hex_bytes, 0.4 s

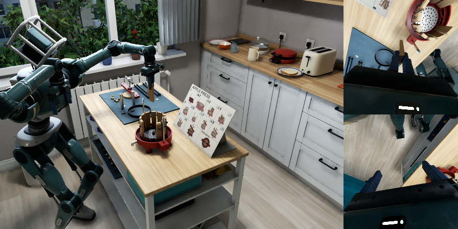R -533 640 1224, -1 100 0, 26 0 97, 110. L -129 690 1589, 1 100 0, -63 1 -78, 11. Base. Camera 1000, 0 49 87, 100 1 0

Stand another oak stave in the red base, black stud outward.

800800800800800800000ABDC037F28067F1719FFE800800800
